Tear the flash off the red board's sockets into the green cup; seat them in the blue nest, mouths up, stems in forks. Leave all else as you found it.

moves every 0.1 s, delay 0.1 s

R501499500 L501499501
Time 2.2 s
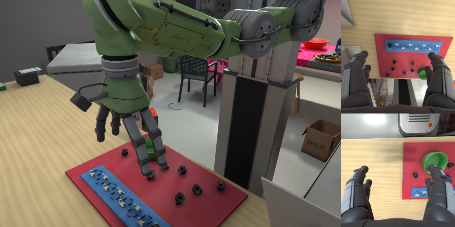C527 R461588444500600500570500429126t518426647i518574647m482574647r482426647e522541490 L481565347500600500429500571126t518574647i518426647m482426647r482574647e545518389

hold
hold
R501500501
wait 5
R501498499 L502501498498500500500t500499500i500501500m500501500r500499500
R504492494500504500500t500506500i500494500m500494500r500506500 L503507488488503499500t500494500i500506500m500506500r500494500
R507483487500508500500t500512500i500489500m500489500r500511500 L503514476476507497500t500488500i500512500m500512500r500488500
R510474479500511500500i500489500m500489500r500511500 L497514465463511498500t500488500i500512500m500512500r500488500
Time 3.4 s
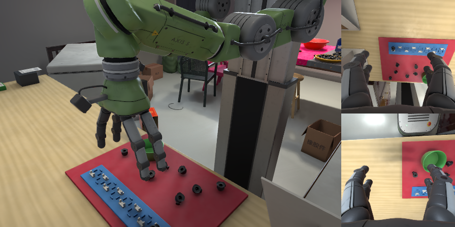C527 R462585442500600500566500425120t518432647i518568647m482568647r482432647e521540489 L482568341502599483433514573120t518568647i518432647m482432647r482568647e545521392

R512469473500513500500t500509499i500489499m500489499r500511499 L488507458453515501500t500491500i500511500m500511500r500489500
R513467472500514500500t500506500i500489500m500489500r500511500e490483487 L478493461450519505500t500494500i500511500m500511500r500489500
R512468473499514500500t500506500i500489500m500489500r500511500 L471479470451522508500t500495500i500511500m500511500r500489500
R510473478499513500500t500506500i500488500m500488500r500512500 L468467482455525511500t500495500i500511500m500511500r500489500
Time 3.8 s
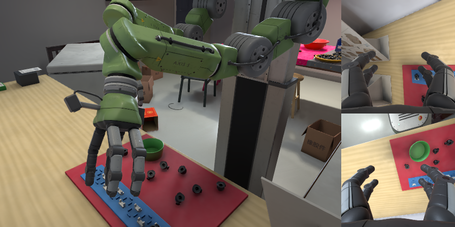C527 R467572430500600500550500413097t518442647i518554647m482554647r482446647e517533484 L473565323486567427448558563095t518557647i518446647m482446647r482554647e551535402

R508481484500510500500t500507500i500489499m500489499r500511499 L468462493459527512500t500494500i500511500m500511500r500489500
R505489492500505500500t500507500i500489494m500489494r500511494 L471459504463529512500t500493500i500511500m500511500r500489500
Rt500508500i500488489m500488489r500512489 L475461513466530510500t500492500i500511500m500511500r500489500
Rt500508498i500487485m500487485r500513485 L482465520470531507500t500491500i500512500m500512500r500488500
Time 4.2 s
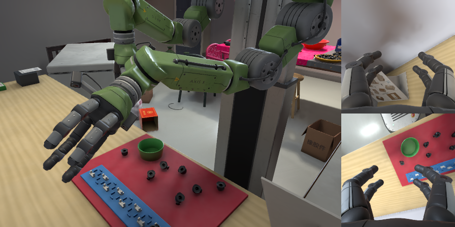C527 R469566426500600500542500409073t518451647i518540642m482540642r482460642e516530481 L459548323447519417459580544075t518549647i518459647m482459647r482541647e563544407

Rt500509495i500489489m500489489r500511489 L488471523475530505500t500491500i500512500m500512500r500488500
Rt500509492i500490494m500490494r500510494 L495482521482524502500t500491500i500512500m500512500r500488500
Rt500510488i500490498m500490498r500510498e501493501 L500490515489517500500t500490500i500512500m500512500r500489500e510500501
Rt500512488i500488499m500488499r500512499 L502495512493512499500t500488500i500506500m500506500r500494500
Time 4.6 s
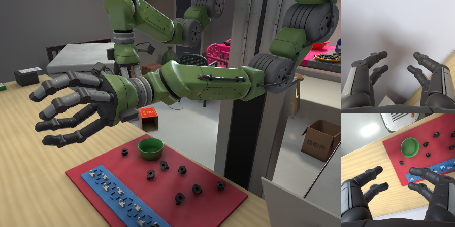C527 R469566426500600500542500409048t518463639i518526631m482526631r482474631e516529482 L455540332422498438471589534050t518538647i518472647m482472647r482528647e571546409

Rt500510492i500488500m500488500r500512500 L501495511493511499500t500488500i500505500m500505500r500495500
Rt500508496i500493500m500493500r500507500 L501497510493511499500t500494499i500502499m500502499
Rt500505499i500495500m500495500r500505500 L504495511493511498500t500491497i500516495m500516495r500484495
Rt500505500i500496500m500496500r500504500 L507499518494514495500t500496500i500501500m500501500r500499500
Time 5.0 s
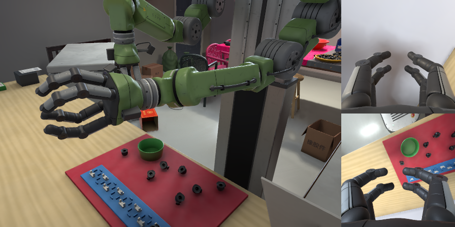C527 R469567426500600500542500409026t518474630i518516631m482516631r482484631e516529482 L455538335414494450477593529032t518527646i518479646m482479646r482521646e574529408

Rt500507500i500497500m500497500r500503500 L508502524494517493500t500493499i500508498m500508498r500491497e507464499
Rt500507500 L507505524494518491500t500499501i500493502m500493502r500507502e509491500
Rt500507500 L510511525494520488500e511503502
Rt500506500 L514516528494522484500e512504503
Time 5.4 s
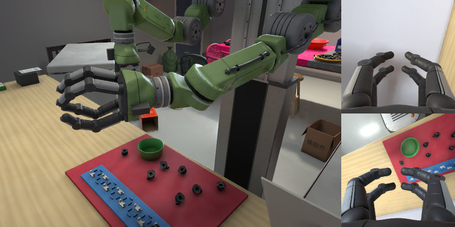C527 R469566426500600500542500409016t518482631i518513631m482513631r482487631e516529482 L458541346403503474496597524026t518522646i518480646m482480646r482520646e578520409

Rt500502500 L521524532495523479500e513504504
Rt500502499i500496498m500496498r500504498 L529529537495524474500e512503505
Rt500501500i500500499m500500499r500500499 L538535539495525469500e510504505
Rt500502500i500501500m500501500r500499500 L548536538494525464500e507505504
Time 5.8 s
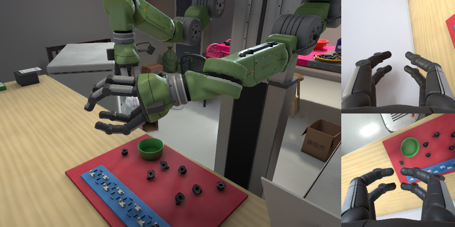C527 R469567426500600500542500409010t518485630i518511630m482511630r482489630e516529482 L470555362407537506537592511029t518523646i518477646m482477646r482523647e584522412

Ri500502501m500502501r500498501 L557534533493524461500
L566530525491523458500
L573522515487521456500
L579510501482519456500
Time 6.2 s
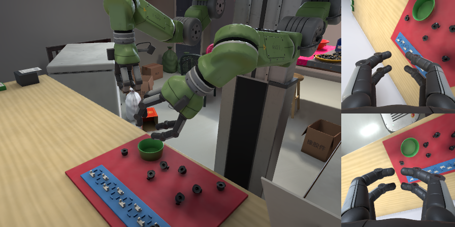C527 R469567426500600500542500409011t518486630i518513631m482513631r482487631e516529482 L498569374449583522581555482029t518523646i518477646m482477646r482523647e586523414

L576498489480516459500
L562489481480512466500
L542486481484508476500
L520490489491504488500
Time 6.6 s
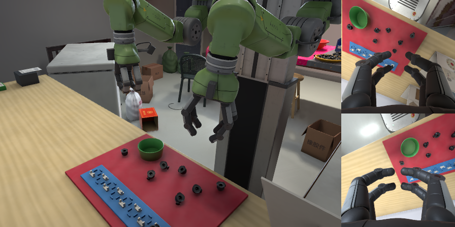C527 R469566426500600500542500409011t518486630i518513631m482513631r482487631e516529482 L526567368496600503591505458030t518523646i518477646m482477646r482523647e586523414

hold
hold
hold
Le495512496
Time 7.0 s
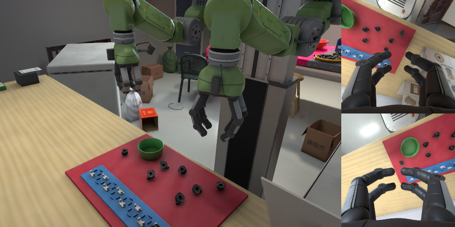C527 R469567426500600500542500409011t518486630i518513631m482513631r482487631e516529482 L527566367500600500590500457030t518523646i518477646m482477646r482523647e585523414

hold
R502499501
hold
R501499501
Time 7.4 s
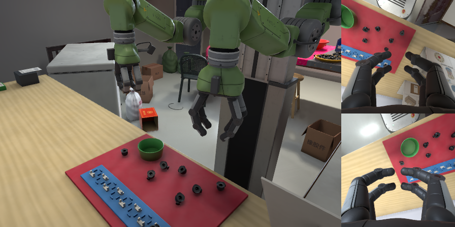C527 R469566426500600500542500409011t518486630i518513631m482513631r482487631e516529482 L527566367500600500590500457030t518523646i518477646m482477646r482523647e585524414

hold
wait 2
B502493499
B505482498
B507472496
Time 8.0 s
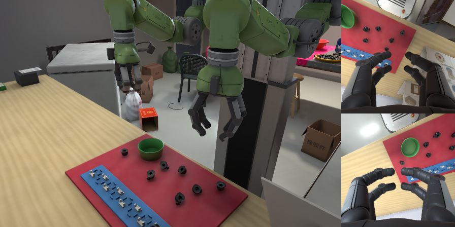C527 R468566427499600500542501409011t518486630i518513631m482513631r482487631e513529483 L526566367499600500590501457030t518523646i518477646m482477646r482523647e582524416

B507473496
Le497506498 B504484497
Le497508497
hold
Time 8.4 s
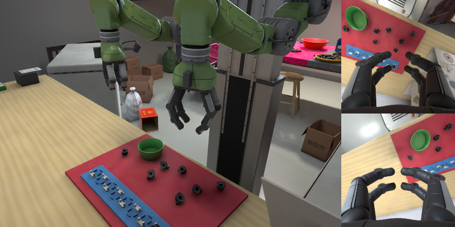C527 R456567435501600499541499409011t518487630i518513631m482513631r482487631e507529488 L514566375501600499590499456030t518523646i518477646m482477646r482523647e574525419

hold
hold
hold
hold
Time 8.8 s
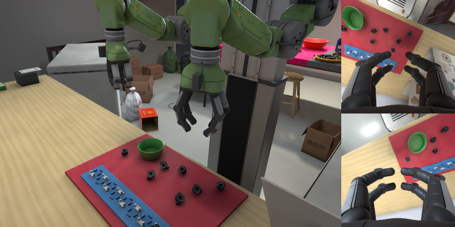C527 R461566431499600500541501409011t518487630i518513631m482513631r482487631e507529488 L519566372499600500590501456030t518523646i518477646m482477646r482523647e575526419

hold
hold
L503500500500500500500
hold
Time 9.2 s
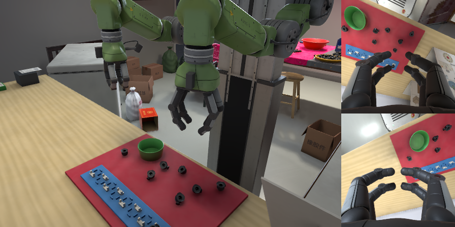C527 R459567433500600500541500409011t518487630i518513631m482513631r482487631e507529488 L516566373500600500590500456030t518523646i518477646m482477646r482523647e575526419

R503500499 L503500499
R501505500e499506499 L501505500e499506499
R499513501e499513499 L499512501e500513500
R499520502e500519500 L499520502e500520500
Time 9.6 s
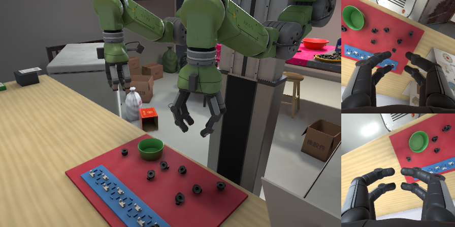C527 R460569432500600500541500409011t518487630i518513631m482513631r482487631e507532488 L517569372500600500590500456030t518523646i518477646m482477646r482523647e575528419

R500525501e500524500 L500525501e501524500
R501526501e500526500 L501526501e501525500
R502524501e500525500 L502524500e500524500
R502523501e500523500 L502523500e500524500
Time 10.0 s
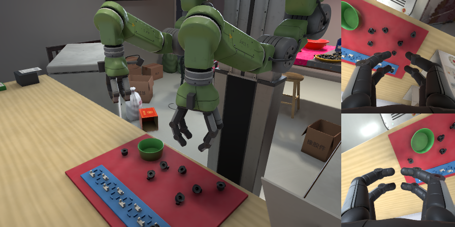C527 R459580433500600500541500409011t518487630i518513631m482513631r482487631e507542488 L517580373500600500590500456030t518523646i518477646m482477646r482523647e575538419

R501522501e500523500 L501522501e500523500
R500523500e499523499 L500522501e500523500
R500523500e500523499 L500522501e500523500
R501522501e500523500 L501522500e500523500
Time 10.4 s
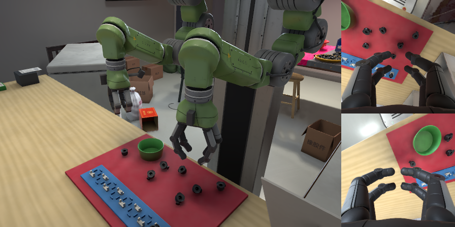C527 R459590432500600500541500409011t518487630i518513631m482513631r482487631e507552488 L517590373500600500590500456030t518523646i518477646m482477646r482523647e575548419

R501518501e500520500 L501519500e500521500
R501513501e499515499 L501513501e499517499
Re499508499 Le499508499
hold
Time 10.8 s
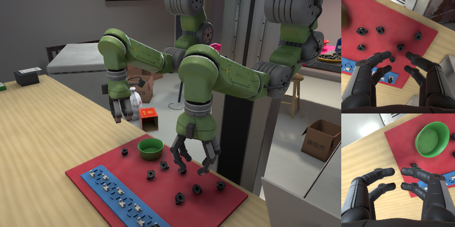C527 R460596433500600500541500409011t518487630i518513631m482513631r482487631e507559488 L517596373500600500590500456030t518523646i518477646m482477646r482523647e575555419

hold
hold
hold
R505500490497496497500 L496503495500498502500
R510501478493492493500e494501493 L491508489500496503500
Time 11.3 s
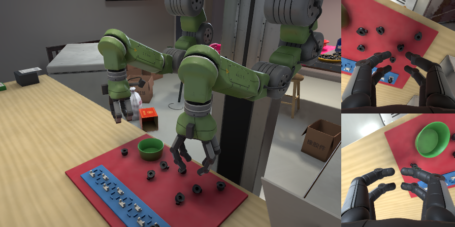C527 R460596432500600500542500409011t518487630i518513631m482513631r482487631e506559487 L517596372500600500590500456030t518523646i518477646m482477646r482523647e574555419

R515502467489488490500e492501490 L485512483500495505500e494507495
R518503460486486488500 L482516480501493506500
R520502457484485488500 L483519480501493506500
R519501459483485489500e490508488 L486521483500493506500
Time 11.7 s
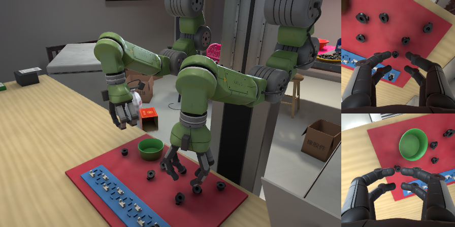C527 R467597417516598485555478420011t518487630i518513631m482513631r482487631e502561482 L510602365493600501593507464030t518523646i518477646m482477646r482523647e570558414

R516501467485487491500 L492520490500494506500
R513500476488491493500 L497516496500495505500
R507499488492495496500 L500509499
R503499497 L501503501500499501500
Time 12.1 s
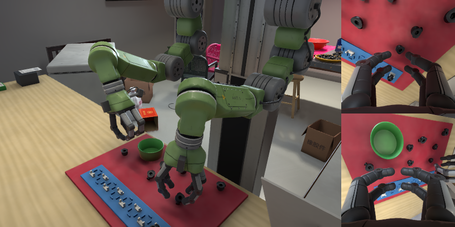C527 R473597403531591472564458436011t518487630i518513631m482513631r482487631e500563478 L507610361486599501595514472030t518523646i518477646m482477646r482523647e570563413

hold
hold
hold
hold
R500500501
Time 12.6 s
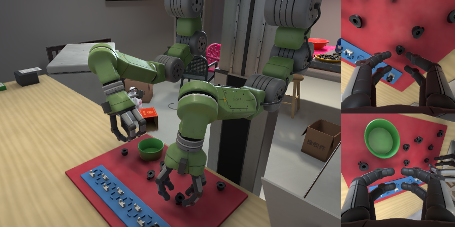C527 R473597403532590470564456437011t518487630i518513631m482513631r482487631e500564479 L507610361486599501595514472030t518523646i518477646m482477646r482523647e570563413

R499500501
hold
hold
hold
L501503501500496500500t500504500i500496500m500496500r500504500
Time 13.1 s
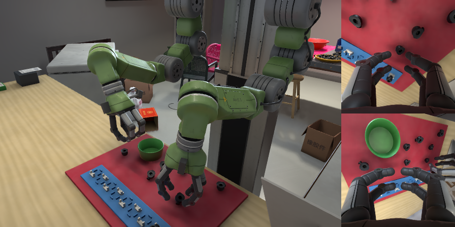C527 R473597403532590470564456437011t518487630i518513631m482513631r482487631e500564479 L507610361486599501595514472030t518523646i518477646m482477646r482523647e570563413

L502506501500493500500
L502508501
L501509501
L501511501
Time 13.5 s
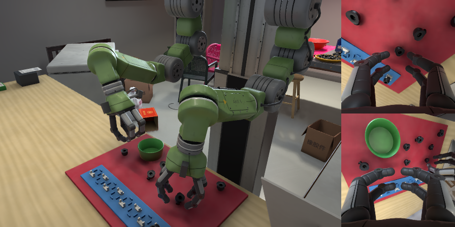C527 R473597403532590470564456437011t518487630i518513631m482513631r482487631e500564479 L507613361486599500597514478037t518527646i518474646m482474646r482527647e571564414

R501500500 L501512501
L501509501
L500506501
hold
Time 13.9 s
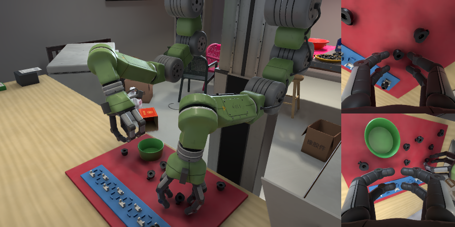C527 R473597403532590470564456437011t518487630i518513631m482513631r482487631e500564478 L507617361486599500597514478037t518527646i518473646m482473646r482527647e571565414

hold
Le500509500
Le500509500
hold
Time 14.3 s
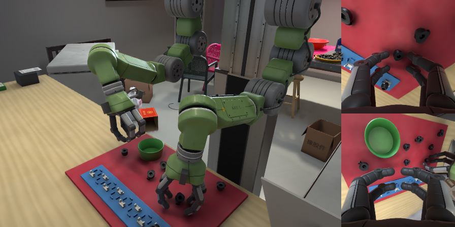C527 R473597403532590470564456437011t518487630i518513631m482513631r482487631e500564479 L507617361486599500597514478037t518527646i518473646m482473646r482527647e571567414

hold
L500500501t500498501i500502500m500502500r500497500
L499500501t500493500i500508500m500508500r500491500
L498500501t500489500i500512500m500512500r500488500
L497501500i500508500m500508500r500492500
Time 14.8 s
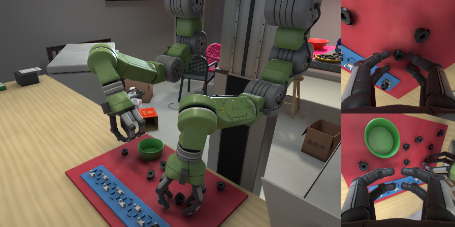C527 R473597403532590470564456437011t518487630i518513631m482513631r482487631e500564479 L507617361486599500597514478030t518523647i518477647m482477647r482522647e571567414

Lt500496499i500505498m500505498r500494498
L499500501t500494497i500510496m500509496r500490496
Lt500492497i500514495m500512496r500488495
Li500512496m500510497
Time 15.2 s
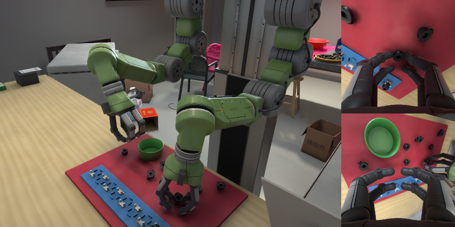C527 R473598403532590470564456437011t518487630i518513631m482513631r482487631e500564479 L506618361486599500597514478018t518517646i518483646m482487644r482512644e570567413

Li500512496
L500499501498500499500t500491497
L500497502492499496500
L499496503486499493500
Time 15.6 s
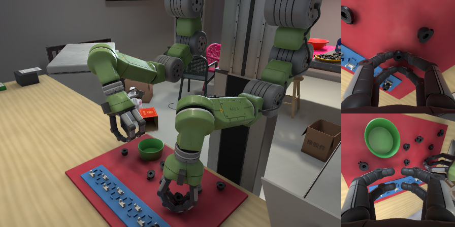C527 R473597403532590470564456437011t518487630i518513631m482513631r482487631e500564479 L506618361487599498597512478017t518516646i518484646m482493643r482506642e570567414

L499496504482500492500
L499498505483500492500
L500499503489500495500
L500500501
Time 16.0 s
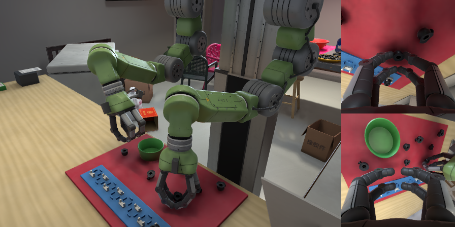C527 R473597403532590470564456437011t518487630i518513631m482513631r482487631e500564479 L505617362498597475597496477017t518516646i518483646m482493643r482506642e571569418

hold
hold
hold
Lt500494498i500509497
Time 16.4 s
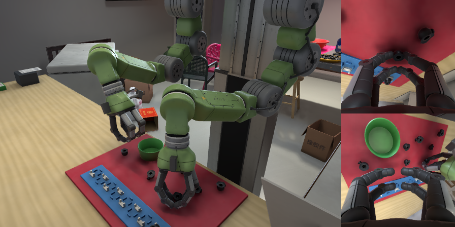C527 R473598403532590470564456437011t518487630i518513631m482513631r482487631e500564478 L505617362499596474597495477017t518516646i518483646m482493643r482506642e571569418

L500500501500501500500t500498499i500503499m500501500r500499500
Lt500501500i500499500m500499500r500501500
Lt500501500i500499500m500498500r500502500
Lt500502500i500498500m500498500r500502500
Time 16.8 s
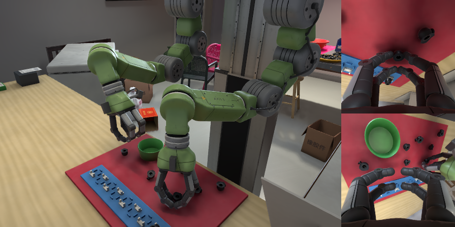C527 R473597403532590470564456437011t518487630i518513631m482513631r482487631e500564478 L505617362498596474597495477020t518518646i518482646m482492643r482507643e571569418

Lt500502500i500498500m500497500r500503500
L501499500t500504500i500495500m500496500r500504500
L501499500500499500500i500495500
L501499500505496501500t500501500m500496501r500504501
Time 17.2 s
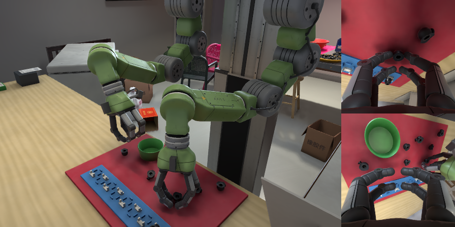C527 R473597403532590470564456437011t518487630i518513631m482513631r482487631e500564478 L505617362499596474597495477027t518521646i518478646m482488643r482511643e571569418

L502500499512492501500t500501500i500499500m500493502r500507502
L502501497517488501500m500493502r500508502
L502501496520486501500m500493502r500508502
L503500497519487500500m500495502r500506502
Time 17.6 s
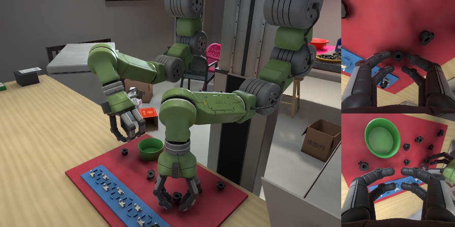C527 R473597403532590470564456437011t518487630i518513631m482513631r482487631e500564478 L506618361500600496600500492029t518522646i518477646m482482645r482518645e566564412

L503499498515489500500t500501501m500496502r500504502
L502500500509494500500
L501502501
L501502501m500499500r500501500
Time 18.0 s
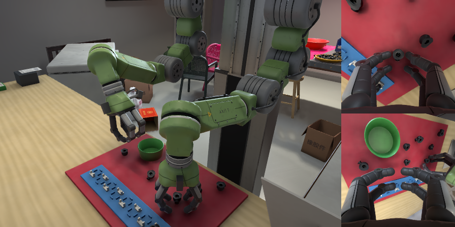C527 R473597403532590470564456437011t518487630i518513631m482513631r482487631e500564479 L506618361499599511600500502030t518523647i518477646m482478647r482522646e563561407

hold
hold
Rt500498500i500503500m500503500r500497500 L500501501500500499500t500496499i500502500m500502500r500498500
Rt500497500 L500500502t500494500i500507501m500504501r500496501
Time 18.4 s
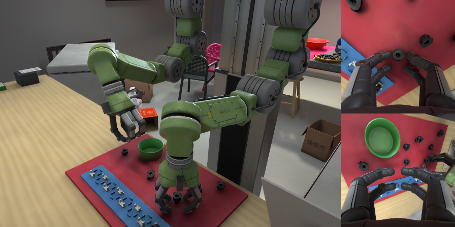C527 R473597403532590470564456437012t518486630i518513631m482513631r482487631e500564479 L506618361500599510600500502029t518522647i518477646m482478646r482522646e563561407

Ri500503500m500503500r500497500 Li500509501
Lt500495500i500504500m500505500r500496500
Lt500495500i500505500m500506500r500494500
Lt500494498i500509497m500509497r500492497
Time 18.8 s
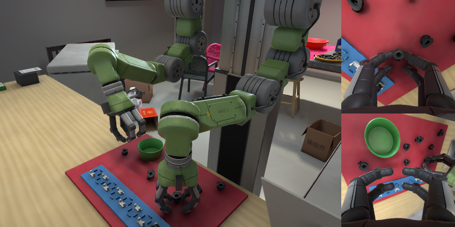C527 R473598403532590470564456437017t518484631i518516631m482516631r482484631e500564479 L506618361500599510600500502018t518517647i518483647m482481647r482517647e563561407

Lt500483492i500527488m500524489r500477489
L501499501t500474486i500538477m500535479r500467480
L500495501t500478489i500534481m500524486r500476487
L500489501t500479490i500532483m500518491r500483491
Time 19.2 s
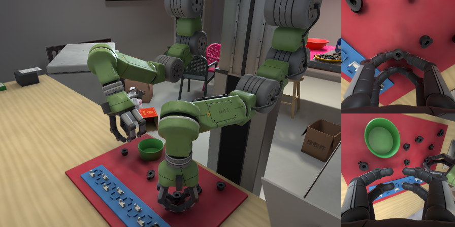C527 R473598403532590470564456437017t518484631i518516631m482516631r482484631e500564479 L506617361500599510600500502014t518515646i518485646m482495642r482505641e563561407

L500481501t500485494i500524490m500510497r500491497
L499474504501498500500t500492497i500514495m500501501r500499501
L494472515504490502500r500500501e500487502
Re499503499 L489476528508480503500m500501499r500499500e503487505
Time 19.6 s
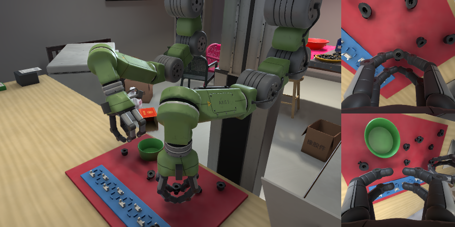C527 R473598403532590470564456437017t518484631i518516631m482516631r482484631e500564479 L505608364498599513600501508016t518516647i518484647m482494644r482507643e563556408

L485484538513469503500t500490496i500515494m500503498r500497498e505490508
L483493544517463502500t500489496i500516494m500504498r500496498e507498509
L482499546520461501500t500488496i500518493m500505498r500495498e508505509
L482503547523461499500t500487495i500519492m500507497r500493497e509510510
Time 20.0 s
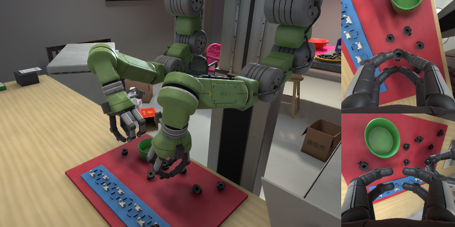C527 R473598403532590470564456437017t518484631i518516631m482516631r482484631e500564478 L498604382485594530584496554015t518516647i518484647m482494643r482506643e566555412

R504499498 L483502544525461497500t500486494i500521491m500508496r500492496e509507509
R508499495 L485502540525463495500i500520492m500507497r500493497e509506509
R509499493 L488501532523469495500t500487495i500519492m500506497r500494497e508507507
R509500494500500501500 L492502524519477495500i500518493r500495498e506507505
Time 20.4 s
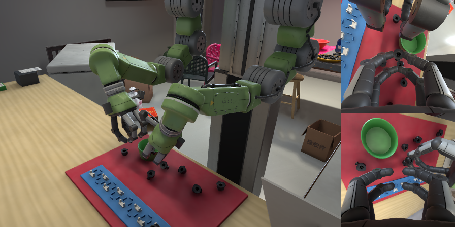C527 R475597401532590470564456437017t518484631i518516631m482516631r482484631e500565478 L490604399470582548546468583015t518516647i518485647m482494643r482506643e570558416

R509504496 L495501513511487497500
R509509497 Lt500488495m500505498
R508510499 Lt500492497i500513495m500501500r500499500
R506507500 L501499501t500495498i500509497m500496501r500504501
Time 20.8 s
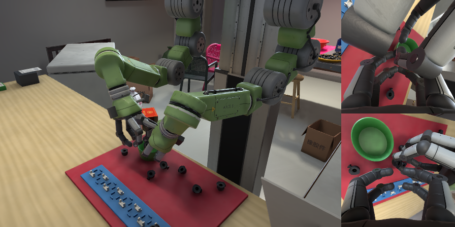C527 R479600399531590470564457437017t518484631i518516631m482516631r482484631e501567478 L489605402467578552535459584015t518516647i518484647m482494643r482506643e571559416

R504504501 L501499501
Lt500494498
Lt500492498i500510497m500501500r500499500
Lt500491497i500512496m500503499r500497499
